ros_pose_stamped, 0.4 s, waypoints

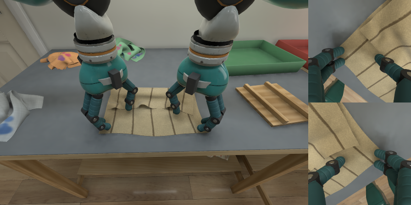R 384 -87 24, -1 -2 -100, -61 -79 2, 53, tips 0 -36 145, 12 34 147, -12 34 147. L 393 92 23, -2 1 -100, 73 -68 -2, 55, tips 0 37 145, 12 -35 147, -12 -35 146. Base. Head 0 45. Camera 189 0 265, 71 0 -71, 0 -100 0
right_pose: {position: {x: 0.3841, y: -0.0869, z: 0.0239}, orientation: {x: 0.947, y: -0.322, z: -0.003, w: 0.009}}
right_gripper: {position: 0.0531}
right_thumb: {thumb_x: 0.0000, thumb_y: -0.0358, thumb_z: 0.1454}
right_index: {index_x: 0.0115, index_y: 0.0344, index_z: 0.1468}
right_middle: {middle_x: -0.0115, middle_y: 0.0344, middle_z: 0.1465}
left_pose: {position: {x: 0.3926, y: 0.0924, z: 0.0229}, orientation: {x: -0.917, y: -0.400, z: 0.004, w: 0.010}}
left_gripper: {position: 0.0549}
left_thumb: {thumb_x: 0.0000, thumb_y: 0.0367, thumb_z: 0.1454}
left_index: {index_x: 0.0115, index_y: -0.0354, index_z: 0.1468}
left_middle: {middle_x: -0.0115, middle_y: -0.0352, middle_z: 0.1462}
base: {forward: 0.0000, left: 0.0000, turn_left: 0.000}
head: {pan: -0.002, tilt: 0.785}

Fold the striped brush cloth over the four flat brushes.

right_pose: {position: {x: 0.3861, y: -0.0869, z: 0.0159}, orientation: {x: 0.947, y: -0.323, z: 0.000, w: 0.004}}
right_gripper: {position: 0.0536}
right_thumb: {thumb_x: 0.0000, thumb_y: -0.0361, thumb_z: 0.1454}
right_index: {index_x: 0.0115, index_y: 0.0348, index_z: 0.1469}
right_middle: {middle_x: -0.0115, middle_y: 0.0348, middle_z: 0.1466}
left_pose: {position: {x: 0.3926, y: 0.0924, z: 0.0169}, orientation: {x: -0.915, y: -0.404, z: 0.004, w: 0.010}}
left_gripper: {position: 0.0554}
left_thumb: {thumb_x: 0.0000, thumb_y: 0.0370, thumb_z: 0.1455}
left_index: {index_x: 0.0115, index_y: -0.0358, index_z: 0.1468}
left_middle: {middle_x: -0.0115, middle_y: -0.0355, middle_z: 0.1463}
base: {forward: 0.0003, left: -0.0004, turn_left: 0.000}
head: {pan: -0.005, tilt: 0.784}
